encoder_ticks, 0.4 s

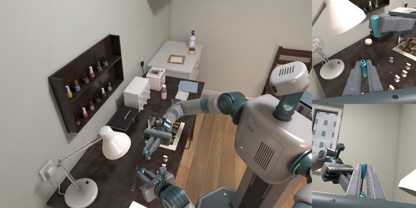R joints 11 53 -16 135 -143 5 23, 561 -187 375, 67 68 31, 71 -70 -1, 12. L joints 65 19 -60 104 -101 54 -8, 601 -163 280, 12 -87 -48, -99 -14 1, 15. Torso joints 668. Camera 788 361 1094, -34 -71 -62, -90 44 0
2175,2648,1864,3582,425,2110,2312,12,2788,2264,1369,3233,894,2666,1955,15,668

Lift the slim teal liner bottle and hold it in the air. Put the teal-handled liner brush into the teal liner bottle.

2180,2651,1858,3580,425,2105,2310,7,2788,2264,1369,3231,898,2666,1950,9,668
